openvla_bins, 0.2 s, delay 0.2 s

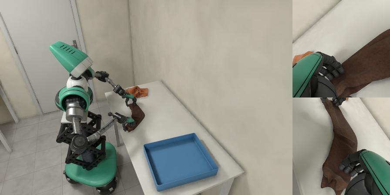R -150 242 1576, 3 82 58, 51 -51 69, 56, tips 15 11 124, 21 82 125, 4 82 125, -12 82 122, -28 84 109. L -143 68 1829, 4 82 57, -91 26 -31, 50, tips 15 -14 124, 21 -80 125, 4 -80 126, -12 -80 122, -27 -82 109. Base. Camera 1123, -3 -82 -57

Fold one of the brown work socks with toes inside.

126 120 121 131 127 126 149 128 128 128 128 128 128 128 128 128 128 128 128 128 128 128 125 115 123 128 147 140 135 128 128 128 128 128 128 128 128 128 128 128 128 128 128 128 128 128 128
